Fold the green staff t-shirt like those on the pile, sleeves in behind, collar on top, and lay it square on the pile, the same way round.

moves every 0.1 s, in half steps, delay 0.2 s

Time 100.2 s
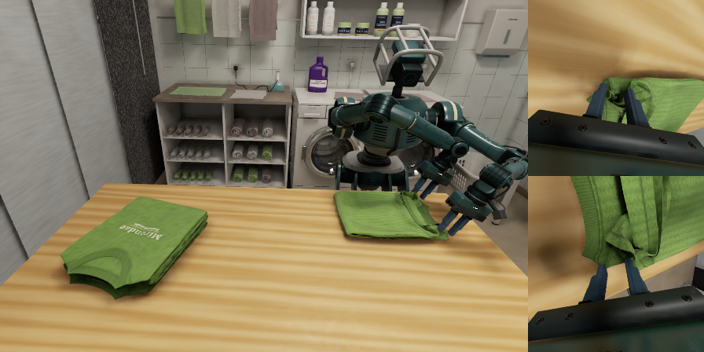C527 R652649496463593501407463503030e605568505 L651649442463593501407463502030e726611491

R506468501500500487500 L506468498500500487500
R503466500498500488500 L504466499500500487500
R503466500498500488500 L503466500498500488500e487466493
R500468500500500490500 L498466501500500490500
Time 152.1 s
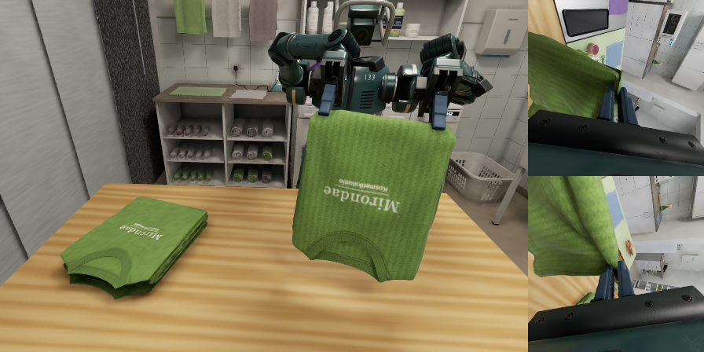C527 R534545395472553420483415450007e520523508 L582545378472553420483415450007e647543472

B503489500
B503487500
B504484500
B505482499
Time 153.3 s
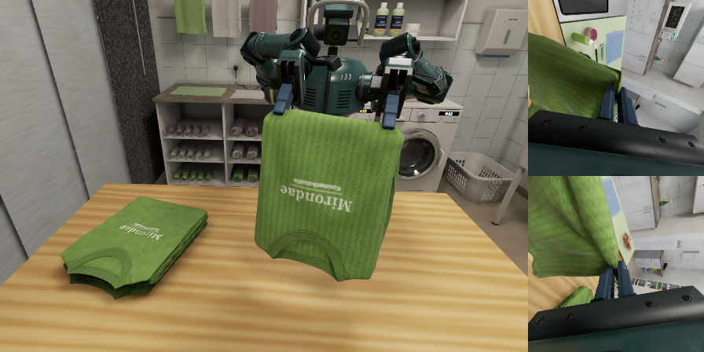C527 R512545394472553420483415450007e497523508 L560545377471553420483415450007e623543471

B509467500
B509465499
B509464499
B509464499
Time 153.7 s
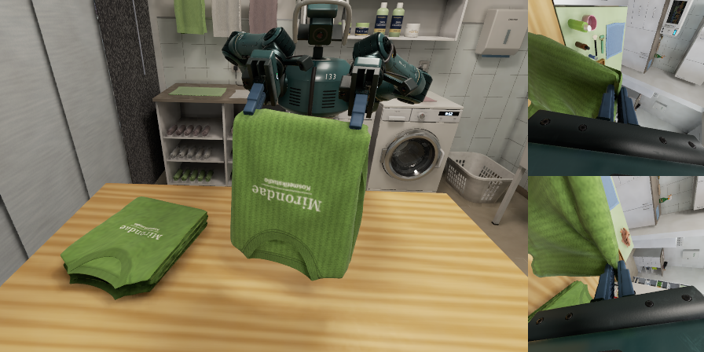C527 R495545394472553420483415450007e482524508 L544545377471553420483415450007e609543471

B510463500
B510462500
B510461499
B510460499
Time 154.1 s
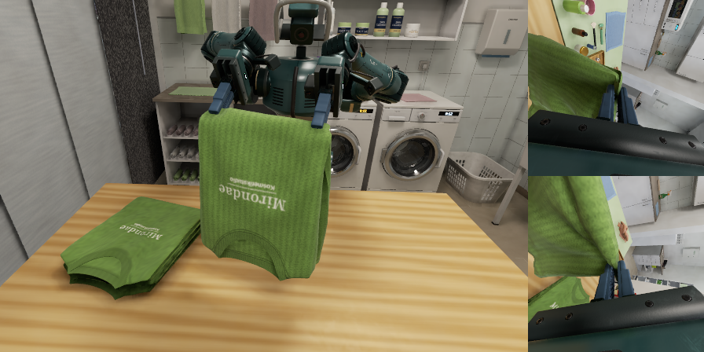C527 R480545395472553420482415450007e465523508 L529545377471553420483415450007e592543471

B510460500
B510460500
B510460499
B510460499
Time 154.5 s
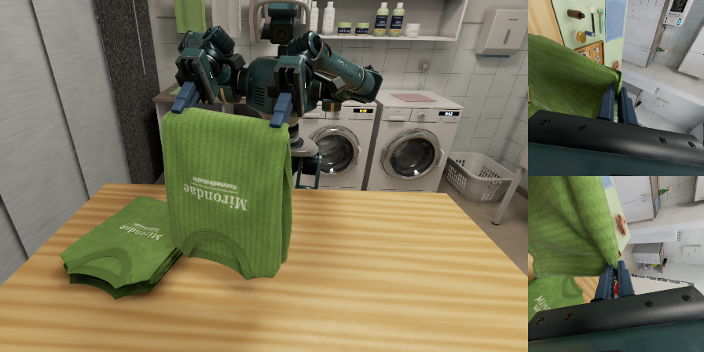C527 R462545395472553420482415450007e447523508 L511545377471553420483415450007e573543471

B510461499
B510461500
B510461500
B510462499
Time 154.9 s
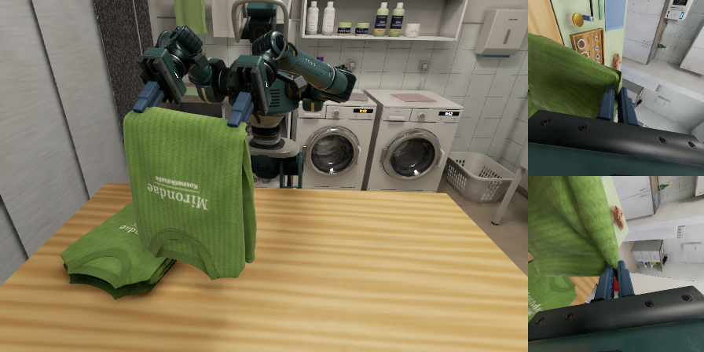C527 R441545395472553420482415450007e429523508 L490545377471553420483415450007e555543471

B510463499
B510464500
B509464500
B508465499
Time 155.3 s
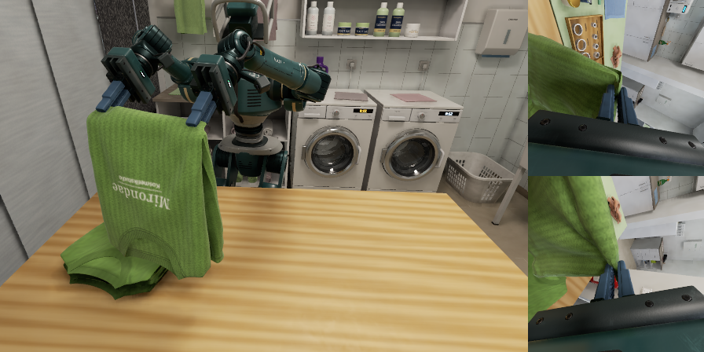C527 R423545395471553420482415450007e411523508 L472545377471553420482415450007e538543471

B508467499
B508469500
B508470500
B508471499
